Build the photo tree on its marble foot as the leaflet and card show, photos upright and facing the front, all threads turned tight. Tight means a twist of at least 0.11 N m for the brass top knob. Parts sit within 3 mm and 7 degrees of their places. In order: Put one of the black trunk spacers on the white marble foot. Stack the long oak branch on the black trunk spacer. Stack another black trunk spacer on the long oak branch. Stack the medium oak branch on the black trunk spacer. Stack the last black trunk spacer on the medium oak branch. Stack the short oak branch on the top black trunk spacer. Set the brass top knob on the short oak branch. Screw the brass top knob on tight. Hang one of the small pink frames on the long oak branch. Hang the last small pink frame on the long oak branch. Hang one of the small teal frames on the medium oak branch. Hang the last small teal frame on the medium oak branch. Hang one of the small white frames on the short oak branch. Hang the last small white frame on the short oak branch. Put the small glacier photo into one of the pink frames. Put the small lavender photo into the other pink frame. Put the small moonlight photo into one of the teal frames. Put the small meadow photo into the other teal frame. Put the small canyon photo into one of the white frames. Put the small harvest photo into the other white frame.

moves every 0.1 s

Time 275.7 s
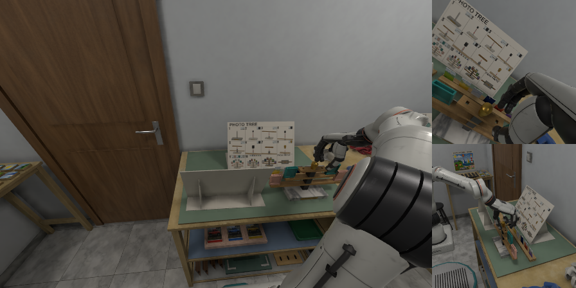C533 R628608380500600502495498600040t521536676i533597678m509597678r486557593l470556584e558542277

hold
R499499499499500500500
hold
hold
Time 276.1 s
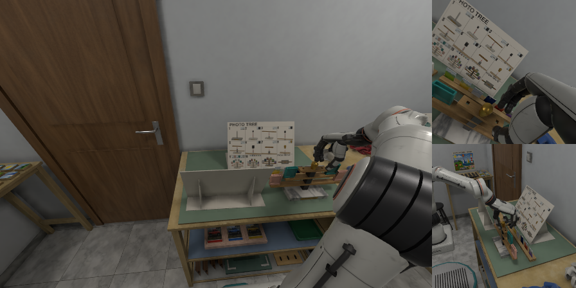C533 R628608380500600501495499600040t521536676i533597678m509597678r486557593l470556584e559542277

R501506500t500503500i500497500m500498500
R501513500501499499500t500505500i500495500m500495500
R500515499t500505500i500495500
R499511499t500501500i500499500m500499500
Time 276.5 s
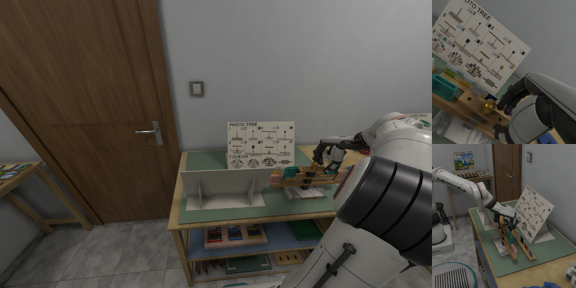C533 R628613380500600502494498600030t521541676i533592678m509593678r486557593l470556584e559542277

R499508499t500506499i500497499m500498499r500501499l501500499
R499505499t500501500i500499500m500499500r500500501l501500500
Rt500505499i500497499m500497499r500500499l500500499
Rt501509498i500495499m500496499r500500496l500500496
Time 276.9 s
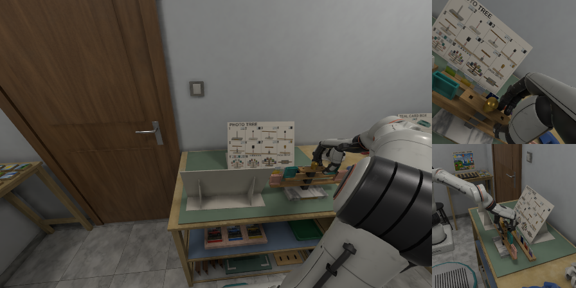C533 R628615380500600502494498600026t521543676i533590677m509591677r486557593l470556583e559542277

Rl501501496
Rm500497499r500500496l501501496
Rt500498501i500503501m500502501r500500504l500500504
Rt500502500i500501501m500500501r500500503l500499504
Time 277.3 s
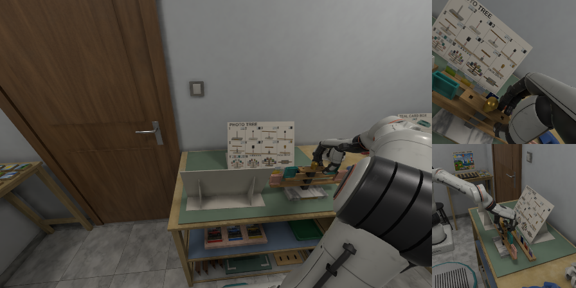C533 R628615380500600502495498600025t521543676i533589678m509589677r486557591l470556582e559542277

Rt501507499i500498500m500499500r499501499l500500499
Rt501510497i499496499m500496499r500500496l501501496
Rr500500496
Rt501511497i499496499m500496499r500501496l501501497
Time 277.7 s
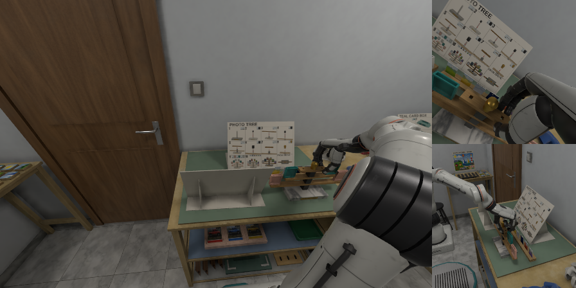C533 R628615380500600502494498600022t522544676i533588678m509588677r486557588l470557579e559542277

R500499501r500501496l500501497
R499499503i500496499r500501496l500501497
R499499505r500501496l500501497
Rr499501496l500501497
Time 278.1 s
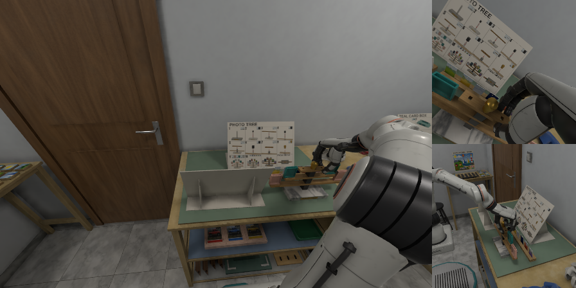C533 R628615381500600502494498600022t521544676i533586677m509587677r486559583l470558575e559542278

Rt501509498i500498499m500498499r500500498
Rt500503500i500499500m500499500r500500501l500500501
Rt500499500i500501500m500501500r500499503
Ri500502500m500502500r500500502
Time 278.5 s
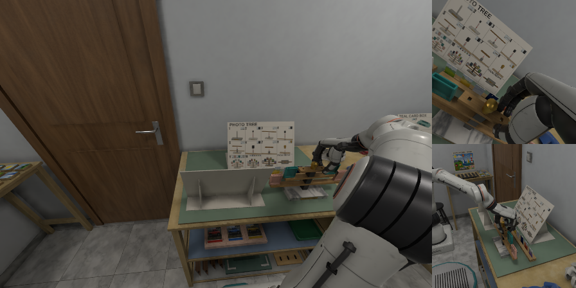C533 R628615381500600502495498600026t521540677i533586677m509587677r486558584l469558575e559542278

Rt500500499i500503500m500503500
Rt500501499i500503500m500503500
hold
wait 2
R500500499t501503499
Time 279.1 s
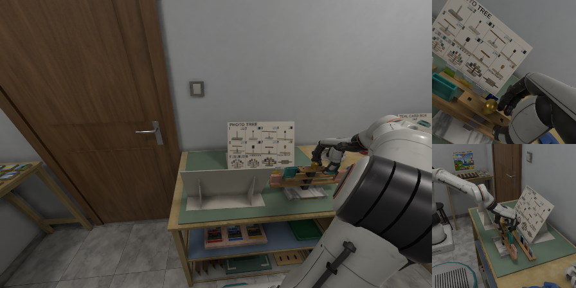C533 R628615382500600502495498600031t521538677i533590677m509590677r486558584l469558576e559542278

R500500497
hold
Rt500502500
Rt500502500
hold
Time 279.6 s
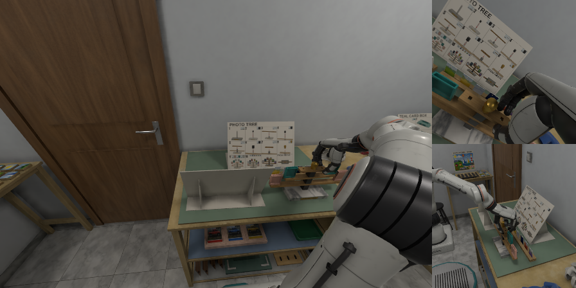C533 R628615381500600502495498600029t522540676i533590677m509590677r486558584l469558576e559542278

hold
R499497499t500497500i500506500m500505500r500499503l500499502
R499496499t500496501i500506501m500506501
R499494500t500495501i500506501l501497505
R499492500t500498501r500500503l501498505
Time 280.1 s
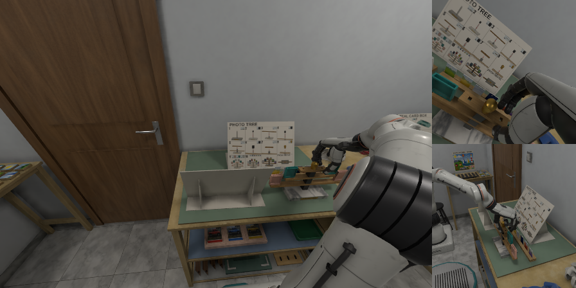C533 R628614381500600502495498600038t522536677i533596678m509596678r486557587l469557578e559542278

R500487499t500499500m500501500l501498504
R500485499r500500503l500500503
R499489499r499500503l500500502
Rr499500503l500500502
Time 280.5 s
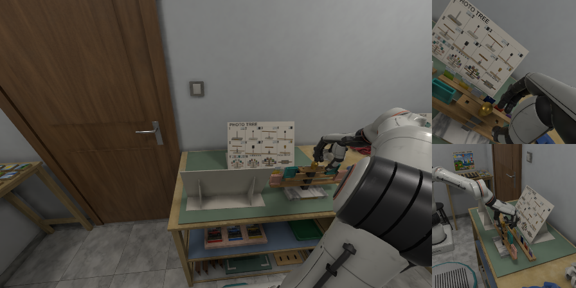C533 R628609381500600502494498600040t521536677i533597678m509597678r486557590l469555583e559542277

Rr500500503
hold
hold
hold
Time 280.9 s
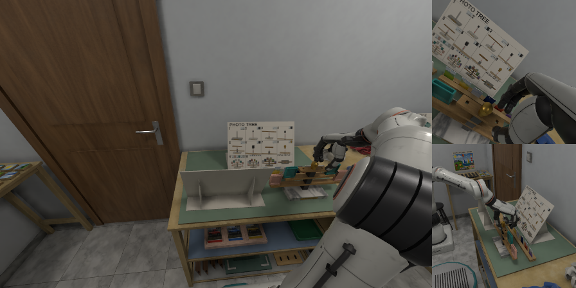C533 R628609381500600502494498600040t521536677i533597678m509597678r486557593l469555584e559542277

R500487500
R499475500
R493469500
R484471501t500504500i500497500m500498500
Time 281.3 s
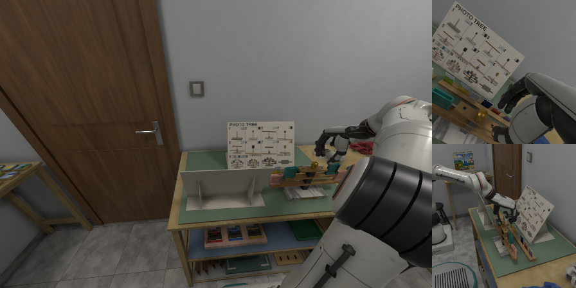C533 R626599381500600502495498600040t521536677i533597678m509597678r486557593l469555584e558542277

R468478503t500506500i500495500m500495500
R455488505i500495500
R447495506499499500500t500504500i500496500m500496500
R445498506t500504499m500499500l501501500
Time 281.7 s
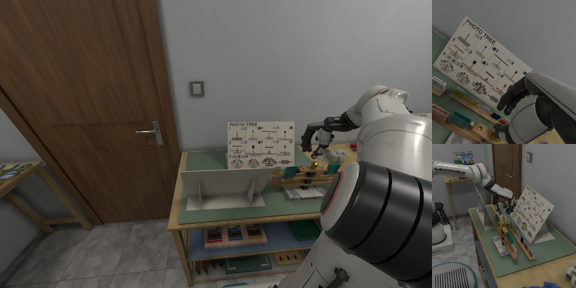C533 R606595383501600501494499600028t522542677i533591678m509591678r486557593l469555584e549539271

R445499506t500501500m500498500
R445499506t500502500i500498500
R445499506t500499500i501500500m500499500
R444499506500499501500
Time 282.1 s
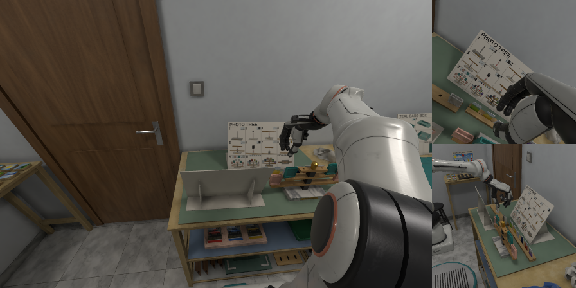C533 R582594386501600501494499600025t522543676i534590678m509590678r486557593l470556584e541538263

R445499506i500501500
R445499507
R445499506500499501500
R446500506
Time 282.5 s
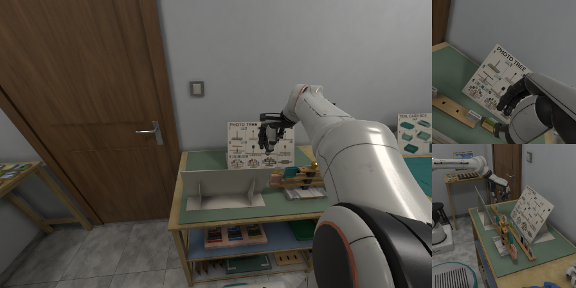C533 R557594389501600500493500600026t522543676i534590678m509590678r486557593l470556584e538538257

R446505506
R446510506500499501500
R449518505
R452525505501499501500
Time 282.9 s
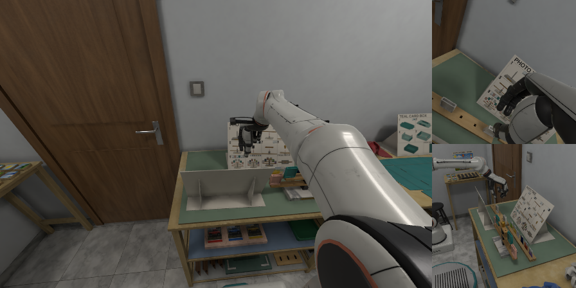C533 R534600391501600500492500600026t522543676i534590678m509590678r486557593l470556584e539538256

R453529505501499501500
R455531505
R458531505500499501500
R461531504
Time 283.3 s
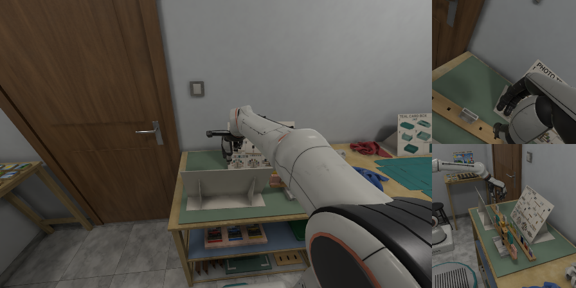C533 R514614393501600499491501600026t522543676i534590678m509590678r486557593l470556584e539538259

R468529503
R476528502
R485524501
R492521500
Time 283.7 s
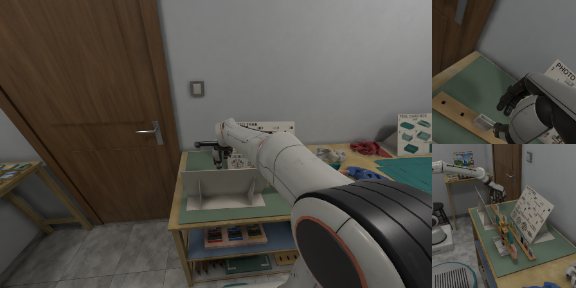C533 R504626394501600499491501600026t522543676i534590678m509590678r486557593l470556584e538538265

R498511499
hold
R501499500
hold
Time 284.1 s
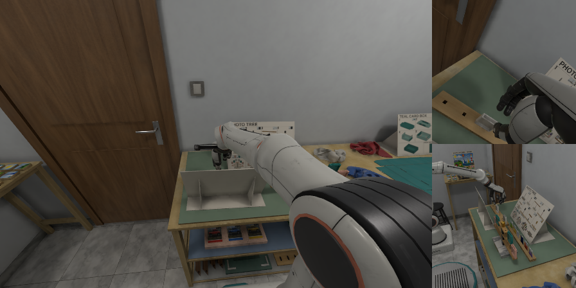C533 R504628394500600500491500600026t522543676i534590678m509590678r486557593l470556584e538538265

R501501499
R499506498500499500500
R497513498
R496516499
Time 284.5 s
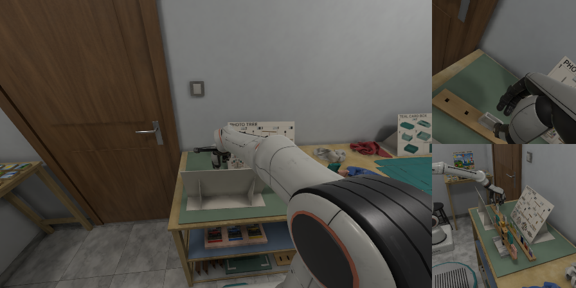C533 R503632394500600499490501599026t522543676i534590678m509590678r486557593l470556584e537538266

R496516499501500500500t500502500i500497500m500498500
R497513498t500504500i500495500m500496500
R498508498i500495500m500495500
R499504499t499504500i500494500m500495500
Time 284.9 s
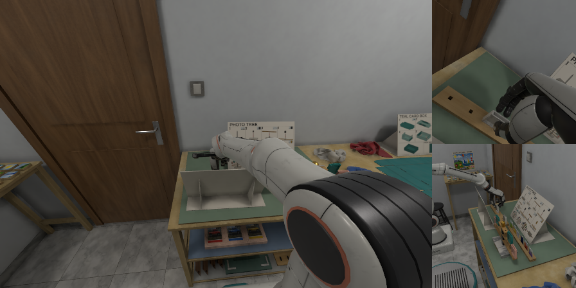C533 R501637394500600500490500600018t522546676i534585678m509586678r486557593l470556584e537538268

Rt499503500i500495500m500495500
Rt500503500i500494500m500495500
Rt500504500i500494500m500495500
Ri500494500m500495500
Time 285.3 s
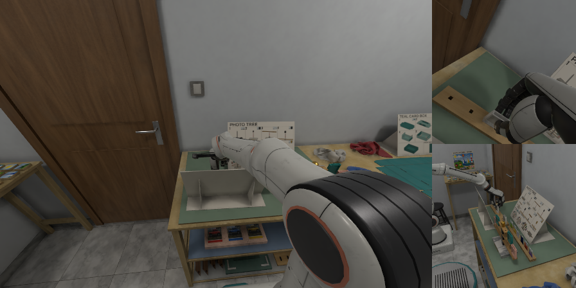C533 R501637394500600500490500600010t521549677i534580679m509580678r486557593l470556584e537538268

Rt500499500i500499499m500499500
Rt501507498i499496498m500498498r500500499l500500499
Rt502514495i498494497m499496497r500500496l500500496
Rt502519494i498492497m499493496
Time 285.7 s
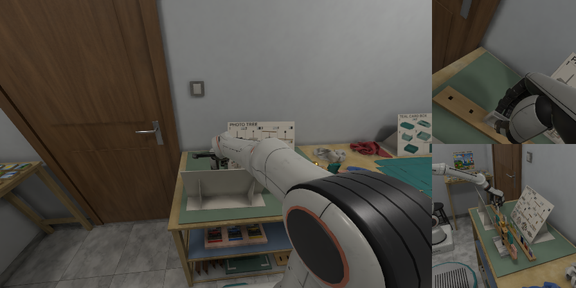C533 R501637394500600500490500600007t521550676i534578678m509579677r486557591l470556582e537538268

Ri498491497r500500496l501501496
Rt502516495r500500496l501501496
R502499499r499500496
Rr499501496l500501497
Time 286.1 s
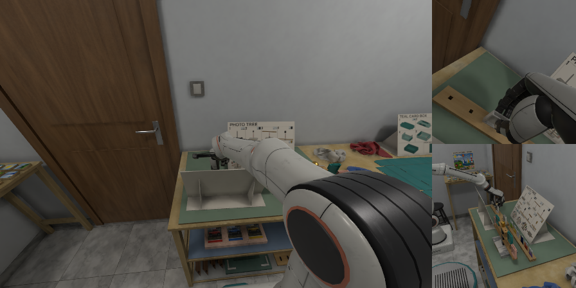C533 R501637394500600500490500600007t521550676i534578678m509579677r486557586l470557577e537538268

Rr500501496l500501497
hold
Rr500501497l500501497
R502494500
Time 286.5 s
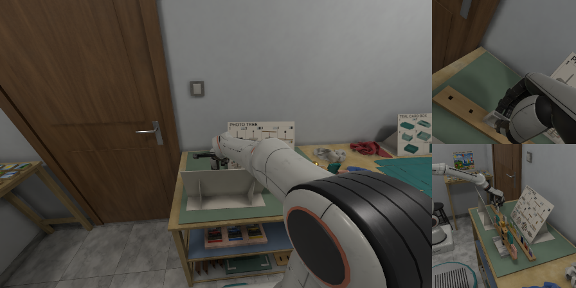C533 R502637394500600500490500600007t521550676i534578678m509579677r486558582l469558574e537538268

R503483500m500493497r499502498l500501498
R511475501
R524472503
R536475505r500502499
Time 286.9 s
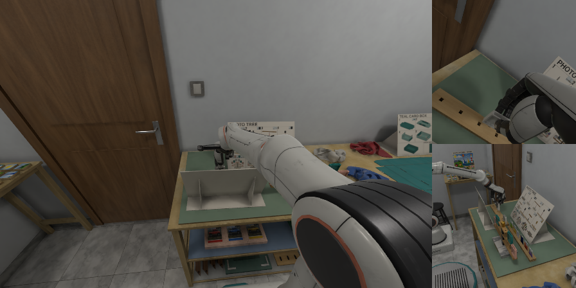C533 R509626395500600501490499599007t521550676i534578678m509579677r486560580l469559573e538538265

R544479506
R548481507
R549482507
R549483507500501499500
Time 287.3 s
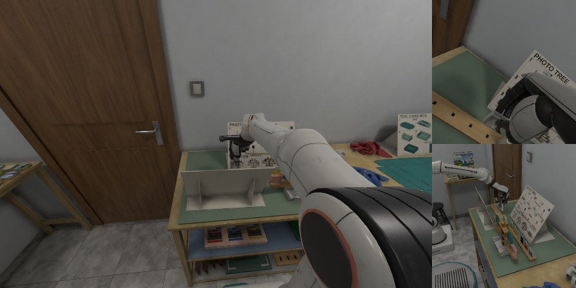C533 R529618398500600500490499599007t521550676i534578678m509579677r486561580l469559572e539538264

R550483507
R549482505500501499500
R550482504
R549482499501501499500
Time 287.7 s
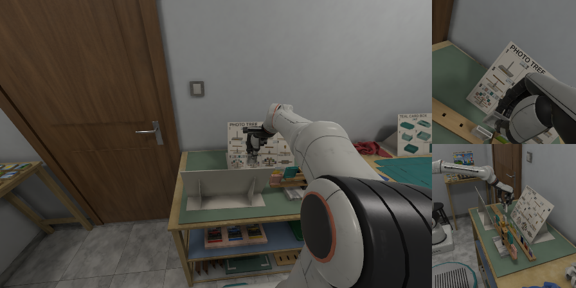C533 R549611401500600501491499600007t521550676i534578678m509579677r486561580l469559572e540538267

R548482494
R547482488
R546483483500501499500
R545482481
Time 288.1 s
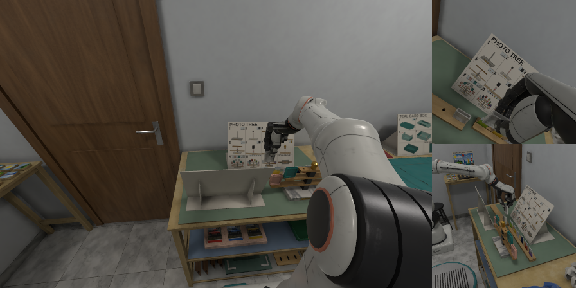C533 R572603396501600502492498600007t521550676i534578678m509579677r486561580l469559572e541538266

R546482480
R546482480499501499500
R546483480
R544484481
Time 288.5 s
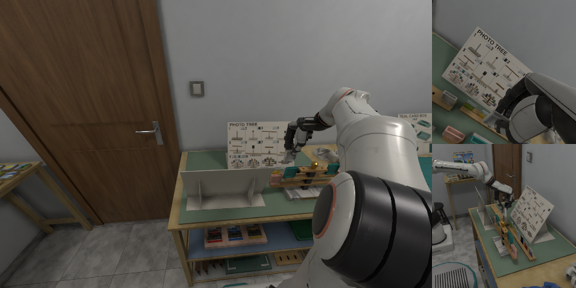C533 R593595387501600503493497600007t521550676i534578678m509579677r486561580l469559572e543538266

R541488482499501499500
R533495485
R523504490
R512509495
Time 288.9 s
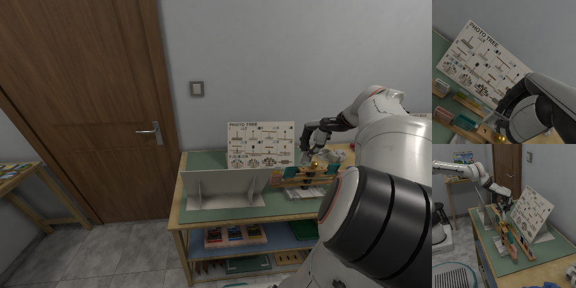C533 R606594382501600502493498600007t521550676i534578678m509579677r486561580l469559572e546538269

hold
R500500499500500499500
R499499499
hold
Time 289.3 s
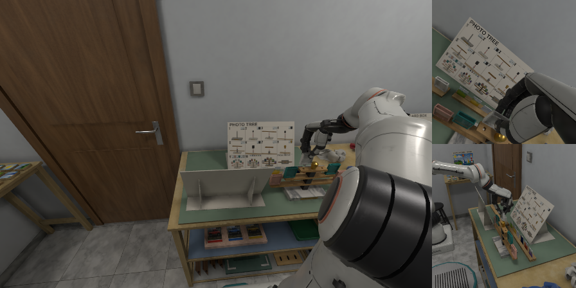C533 R606595382502600502493498600007t521550676i534578678m509579677r486561580l469559572e547538269

R499500498500501500500
R499501496500502501500
R499502495501502502500
R499502494501502502500
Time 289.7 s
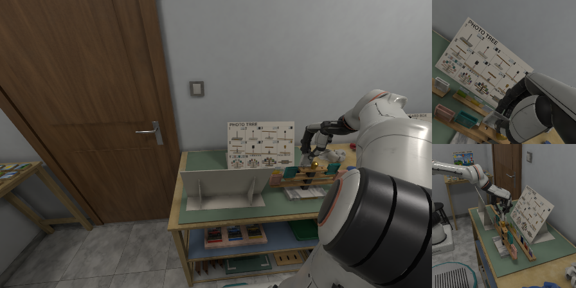C533 R606596380500600503496497600007t521550676i534578678m509579677r486561580l469559572e546538267

R499502495500502502500
R499503497500502501500
R499504498
R499504498
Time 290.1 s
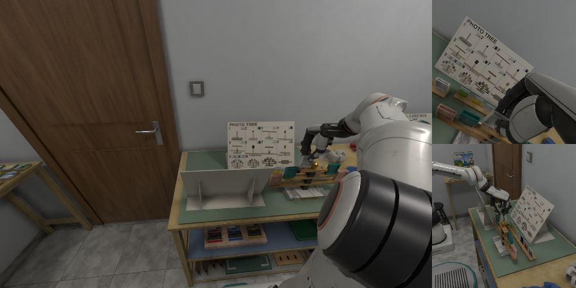C533 R606598379499600503498497600007t521550676i534578678m509579677r486561580l469559572e545538266

R499505499
R499505500
R500505500
R500505499
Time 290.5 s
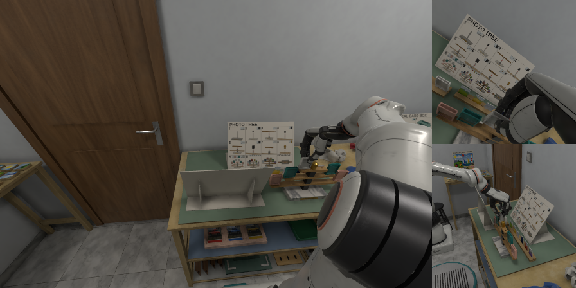C533 R606600379499600503498497600007t521550676i534578678m509579677r486561580l469559572e545538266

R500505499
R499503500
R499499499
R500499499
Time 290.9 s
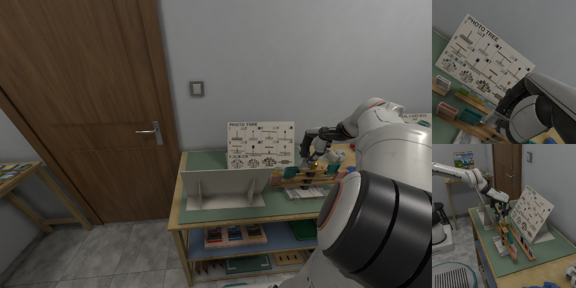C533 R606601379499600503498497600007t521550676i534578678m509579677r486561580l469559572e545538266

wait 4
R499499500t501509497i499495498m500496498
Rt500501500i500499500m500499500
Rt500499500i500501500m500501500
R500498499t500499500i500502500m500502500
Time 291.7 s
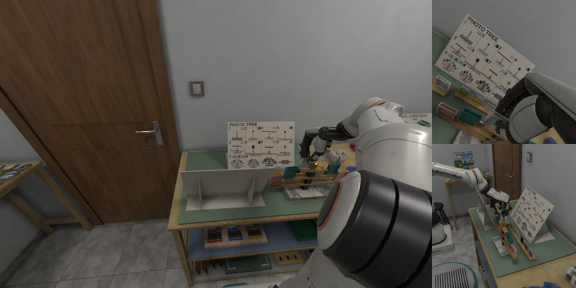C533 R606601379499600503498497600009t521549676i534579678m509580678r486561580l469559572e545538266

R500496499t500499500i500502500m500502500
R500493499t500498500i500503500m500503500
R499488500t500493500i500510500m500508500r500498503l500499502
R499486500r500499505l501497508
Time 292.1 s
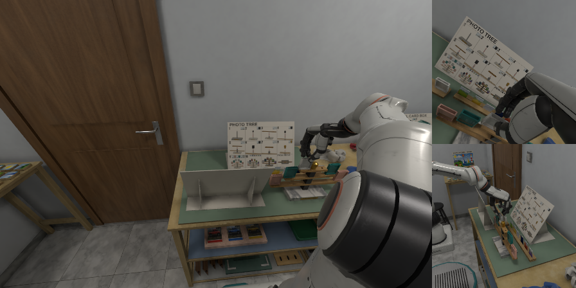C533 R606597379499600503498497600021t521544676i534586678m509586677r486560582l469558574e545538266

R500490499t501497500m500506500r500495507l500499506
R500497499r500498508l500499503
Rr500499507l501498504
Rl501498504
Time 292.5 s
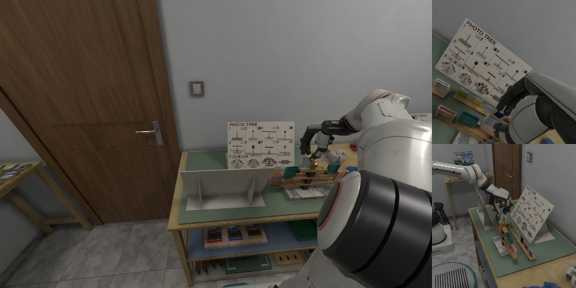C533 R606595379499600503498497600026t521542676i534590678m509590677r486557591l470555581e545538266

Rr500500503
Rr500500502l500500502
Rl501500502
R499499500
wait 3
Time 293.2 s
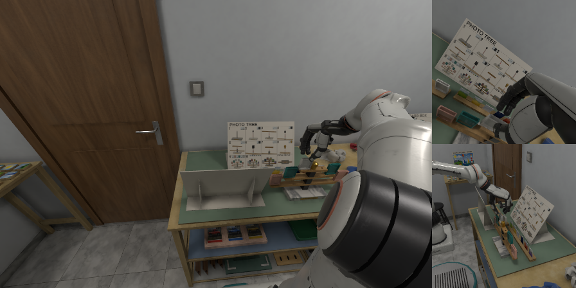C533 R605595379499600503498497600026t521543676i534590678m509590677r486557594l470555584e545538266

R489496503
R476493508500499500500
R463494514
R455497518500499499500
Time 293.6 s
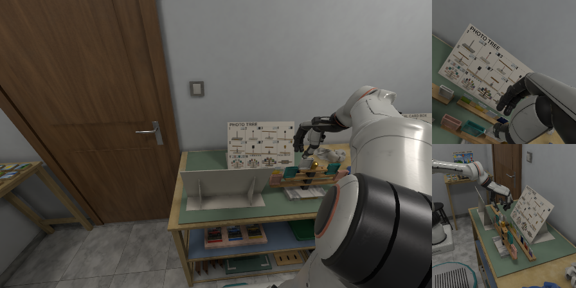C533 R596593383499600503497497600026t521543676i534590678m509590677r486557594l470555584e543538265

R449499519500498499500
R449501518500498500500
R451506518500498500500
R454515518500497500500
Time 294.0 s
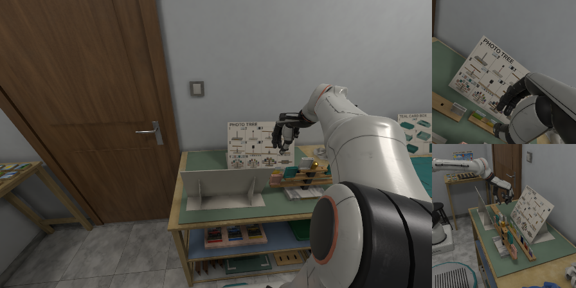C533 R574595391500600502495498600026t521543676i534590678m509590677r486557594l470555584e540538263

R461528515500497501500
R468539512500498501500
R475543509500499501500
R479544507500498501500
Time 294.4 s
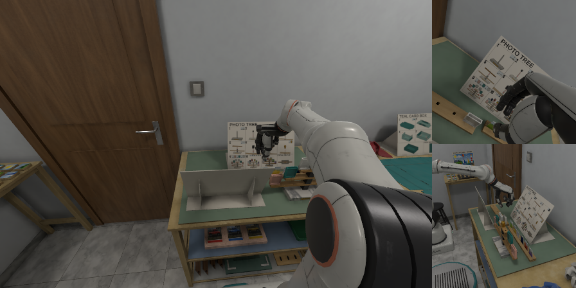C533 R559610397500600500491500600026t522543676i534590678m509590677r486557594l470555584e540538265

R485539505
R490533502
R493527500501500500500
R496521500
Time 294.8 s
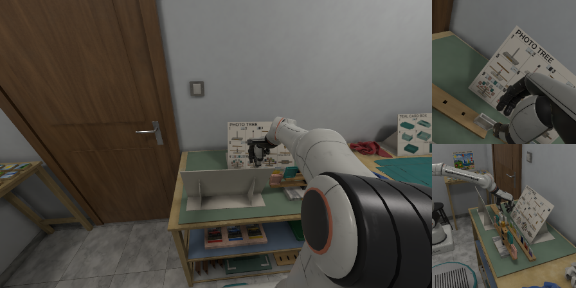C533 R553625398500600500490500599026t521543676i534590678m509590677r486557594l470555584e541538268

R498511500
R500503499
hold
hold
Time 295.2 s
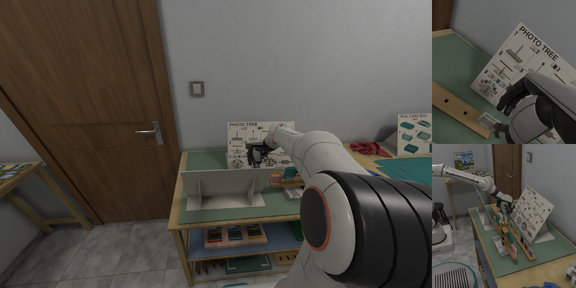C533 R553628399500600500490500599026t521543676i534590678m509590677r486557594l470555584e541538268

hold
hold
R499507499
R497514500
R495517500
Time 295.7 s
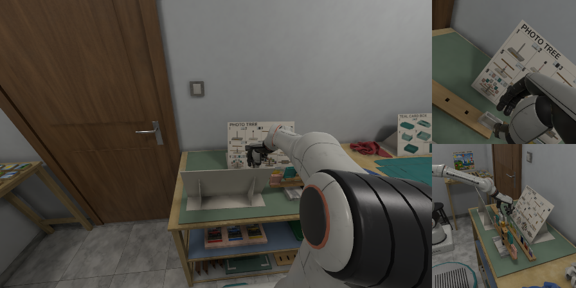C533 R552631399500600500490500599026t521543676i534590678m509590677r486557594l470555584e541538269

R495514499t500502500i500496499m500498500
R496511498t500504500i500494499m500496500
R498507499t500504500i500495500
R499504499t500504500i500497500m500496500
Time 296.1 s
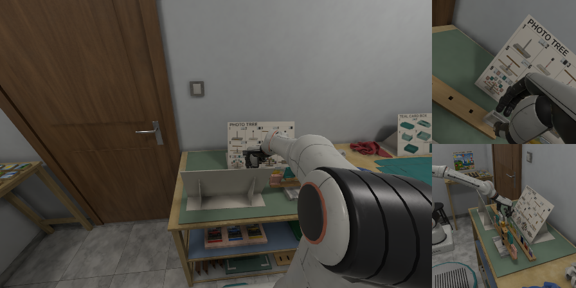C533 R551636398500600500490500600020t522545676i534585677m509588678r486557594l470555584e541538270

Rt500504500i500496500m500496500
Ri500496500m500496500
Rt500504500i500496500m500496500
Rt500504500i500496500m500496500
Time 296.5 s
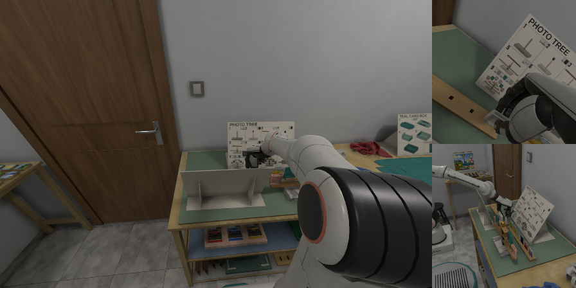C533 R550637398500600500490500599011t522550677i534581678m509582678r486557594l470555584e541538270

Rt500499500i499500500m500496500
Rt500503499i499499500m500499500
Rt501510497i499496498m499497498r500500497l500501498
R500498500t501517495i499493497m499495497r500500496l501500496
